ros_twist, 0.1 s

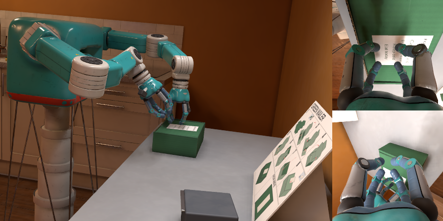R 452 -191 163, 63 7 -77, -52 78 -34, 20, tips 0 -17 124, 17 0 123, 0 16 123, -17 0 123. L 485 -29 100, -1 1 -100, 78 62 0, 42, tips 0 28 123, 28 0 123, 0 -28 123, -28 0 123. Base. Camera 547 -1447 433, -7 98 -21, 99 9 9

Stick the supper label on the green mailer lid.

right_twist: {linear: {x: 0.000, y: 0.000, z: 0.000}, angular: {x: 0.00, y: 0.00, z: 0.00}}
right_gripper: {position: 0.020}
right_thumb: {thumb_x: 0.000, thumb_y: 0.000, thumb_z: 0.000}
right_index: {index_x: 0.000, index_y: 0.000, index_z: 0.000}
right_middle: {middle_x: 0.000, middle_y: 0.000, middle_z: 0.000}
right_ring: {ring_x: 0.000, ring_y: 0.000, ring_z: 0.000}
left_twist: {linear: {x: 0.001, y: -0.001, z: -0.018}, angular: {x: 0.00, y: 0.00, z: 0.00}}
left_gripper: {position: 0.042}
left_thumb: {thumb_x: 0.000, thumb_y: 0.000, thumb_z: 0.000}
left_index: {index_x: 0.000, index_y: 0.000, index_z: 0.000}
left_middle: {middle_x: 0.000, middle_y: 0.000, middle_z: 0.000}
left_ring: {ring_x: 0.000, ring_y: 0.000, ring_z: 0.000}
cmd_vel: {linear: {x: 0.000, y: 0.000}, angular: {z: 0.00}}
